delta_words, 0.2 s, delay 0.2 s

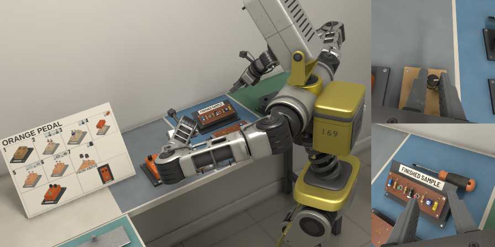R 102 823 1552, -67 68 30, 42 0 91, 40. L -149 902 1316, -24 71 66, 94 0 34, 16. Base. Camera 982, -7 53 84, 99 14 0

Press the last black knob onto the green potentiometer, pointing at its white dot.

R right 0 L left 34 up 16 near 18 ccw 29 close 16 B500500500
